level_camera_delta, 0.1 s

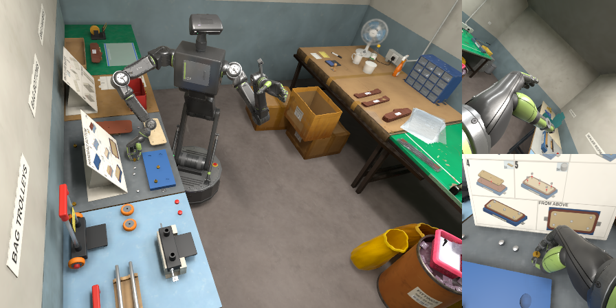R -374 1316 1216, 14 82 -56, -97 0 -24, 4, tips 15 33 124, 16 60 126, 6 44 68, -10 40 60, -21 40 55. L 301 741 1180, -28 -8 -96, -94 22 26, 96, tips 15 12 123, 21 -106 124, 4 -106 125, -13 -107 122, -28 -104 102. Base. Camera 1332, 10 70 71, 99 -15 0

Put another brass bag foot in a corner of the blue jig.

R500500500500500500496t501509498i501490497m500500498r500500498l500500499 L500500500500500500500
